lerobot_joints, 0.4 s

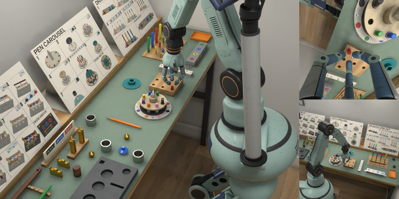R joints 39 17 130 12 27 -39, 261 -232 75, 0 0 -100, 98 -19 0, 20, tips 0 -18 146, 15 8 146, -15 9 147. Torso joints 248. Base. Camera -34 1311 1187, 20 -77 -61, -97 -25 0
{"j1.pos": 39.2, "j2.pos": 16.7, "j3.pos": 129.6, "j4.pos": 12.5, "j5.pos": 27.3, "j6.pos": -38.7, "grip.pos": 14, "thumb_x.pos": 0.0, "thumb_y.pos": -18.2, "thumb_z.pos": 146.1, "index_x.pos": 15.4, "index_y.pos": 8.5, "index_z.pos": 146.1, "middle_x.pos": -15.3, "middle_y.pos": 8.9, "middle_z.pos": 146.6, "t1.pos": 248.4, "forward.pos": 0.0, "left.pos": 0.0, "turn_left.pos": 0.0}

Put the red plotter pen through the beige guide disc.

{"j1.pos": 38.8, "j2.pos": 19.2, "j3.pos": 130.0, "j4.pos": 13.7, "j5.pos": 24.3, "j6.pos": -39.7, "grip.pos": 14, "thumb_x.pos": 0.0, "thumb_y.pos": -18.3, "thumb_z.pos": 146.1, "index_x.pos": 14.7, "index_y.pos": 8.0, "index_z.pos": 146.0, "middle_x.pos": -15.0, "middle_y.pos": 8.6, "middle_z.pos": 146.5, "t1.pos": 248.3, "forward.pos": 0.0, "left.pos": -0.1, "turn_left.pos": 0.0}
